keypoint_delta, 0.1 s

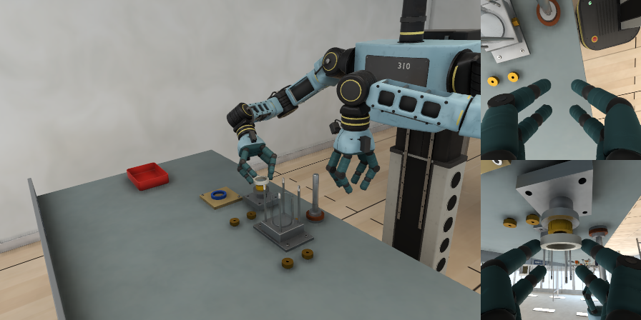R 34 432 961, 24 61 -75, 95 0 31, 45, tips 18 -30 131, 19 31 131, -19 27 131, -19 -27 131. L 236 373 755, 0 100 0, 95 0 30, 23, tips 18 20 131, 19 -19 131, -19 -19 131, -19 19 131. Base. Camera 530, -2 37 93, 100 6 0

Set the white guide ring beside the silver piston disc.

R500502500515499505484499495t500511498i500483496m500488497r500512497 L500500500504500502495500499t500500500i500500500m500500500r500500500 B500500500
